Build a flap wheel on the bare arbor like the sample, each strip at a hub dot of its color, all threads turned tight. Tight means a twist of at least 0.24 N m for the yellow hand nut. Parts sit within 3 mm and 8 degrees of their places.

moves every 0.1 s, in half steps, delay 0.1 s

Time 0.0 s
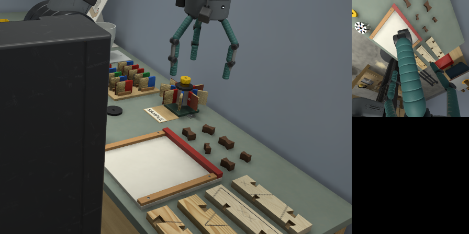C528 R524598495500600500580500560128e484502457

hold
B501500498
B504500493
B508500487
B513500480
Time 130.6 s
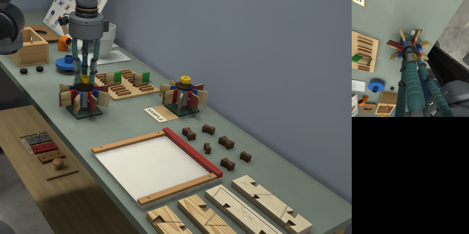C528 R446642564500600500511500401033e398534560

R500500502500622500500
R500500502500620500500
R500500502500620500500
R500500502500620498500
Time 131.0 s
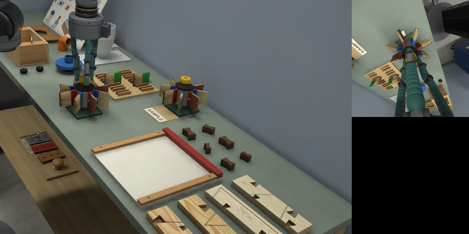C528 R446642564500600500437500422033e398534564

R500500502500620498500
R500500502500620500500
R500500502500622500500
R500500502500622500500
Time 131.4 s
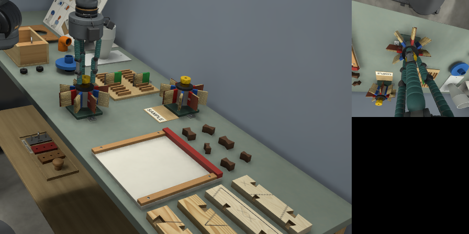C528 R446642564500600500400500500033e398535567

R500500502500620500500
R500500502500620500500
R500500502500616500500
R500500502500594500500
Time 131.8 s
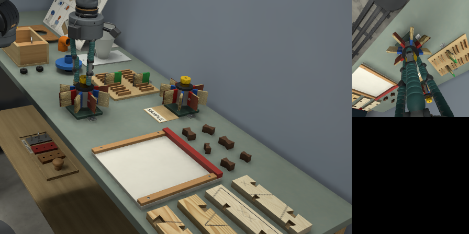C528 R446642564500600500447500585033e398535569

R500500502500564500500
R500500502500534500500
hold
hold
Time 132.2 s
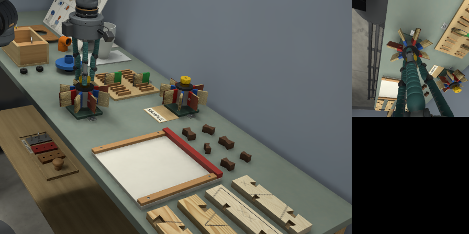C528 R446642564500600500485500599033e397536570

hold
R500500502500488500510
R500500502500470500509
R500500500500434500500
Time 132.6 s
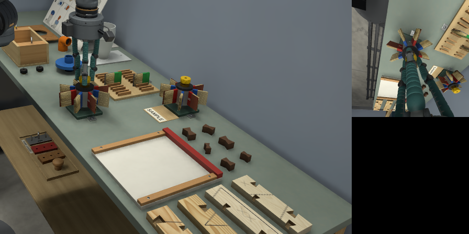C528 R446642564500600500480500598037e397536570

R500500498500398500500
R500500498500382500500
R500500500500380500500
R500500500500380500500
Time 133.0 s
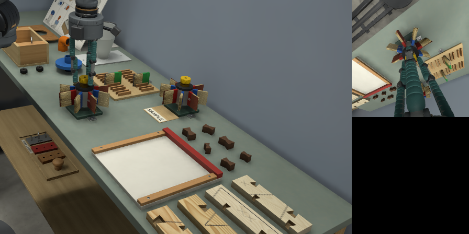C528 R446642564500600500419500559042e397535569

R500500500500380500500
R500500500500380500500
R500500500500378502500
R500500500500378502500
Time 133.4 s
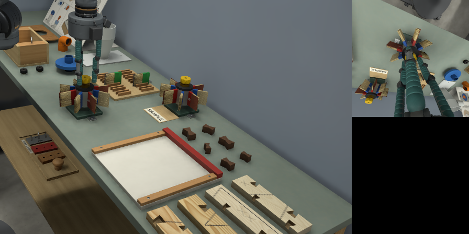C528 R446642564500600499404500474042e397534567

R500502500502380500500
R500500500502380500500
R500500500500380502500
R500500500500380500500
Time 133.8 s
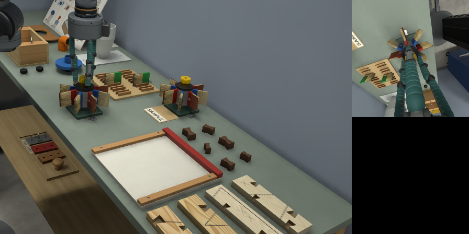C528 R446642564500600500461500408042e398534564

R500500500500380500500
R500500500500380500500
R502500500500380502500
R502500500500380502500
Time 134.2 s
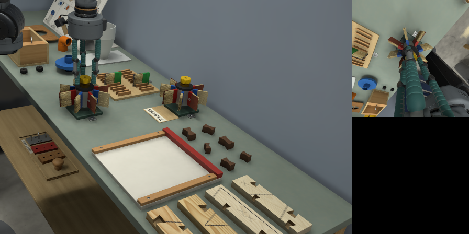C528 R446642564501600500547499412042e398533560

R500500500500380500500
R498500500500380500500
R500500500500380502500
R500500500500380502500
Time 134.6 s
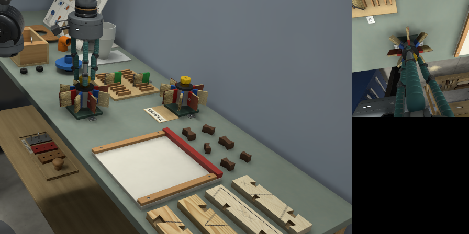C528 R446642564500600500598500481042e399533556

R502500500502380502500
R500500500502380500500e504500485
R500500500500384500500
R500500500500406500500
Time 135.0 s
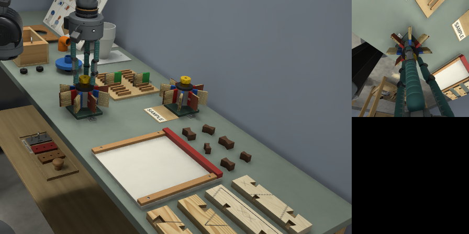C528 R446642564500600500576500565042e400533551

R500500500500438500488
R500500498500478500500
R500500500500516500500
R500500502500564500500
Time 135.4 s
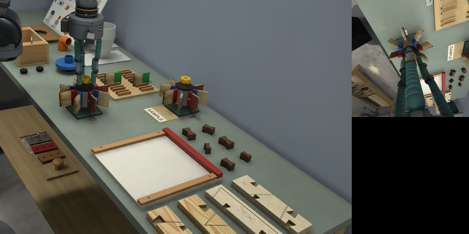C528 R446642564500600500549500587034e401533549

R500500502500602500500
R500500502500618500500
R500500502500622500496
R500500502500622500500
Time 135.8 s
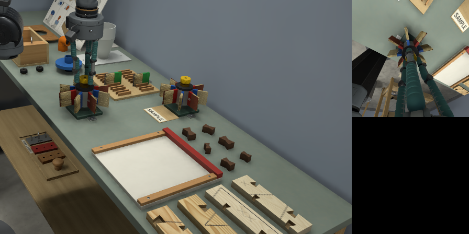C528 R446642564500600500595500532033e400533552

R500500502500620500500
R500500502500620498500
R500500502500622498500
R500500502500622500500
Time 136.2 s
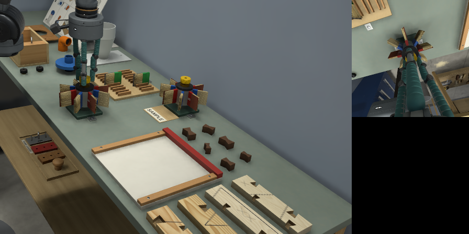C528 R446642564500600500584500446033e399533557

R500500502500620500500
R500500502500620500500
R500500502500620500500
R500500502500620498500
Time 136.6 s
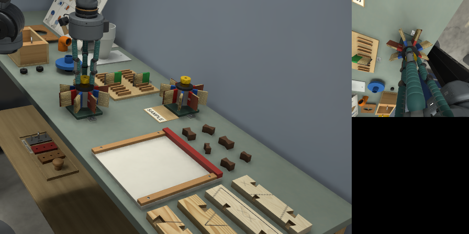C528 R446642564500600500510500401033e399534561

R500500502500622498500
R500500502500622500500
R500500502500620500500
R500500502500620498500
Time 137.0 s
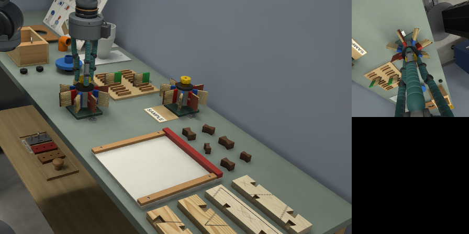C528 R446642564500600500437500422033e398534564

R500500502500622498500
R500500502500622500500
R500500502500620500500
R500500502500620500500
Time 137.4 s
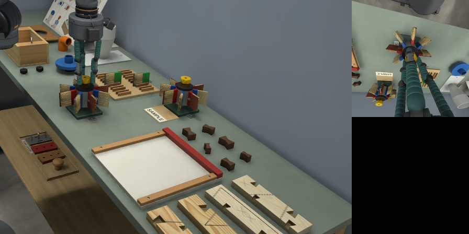C528 R446642564500600500401500512033e398535567

R500500502500620500500
R500500502500620500500
R500500502500616500500
R498500502500594500500
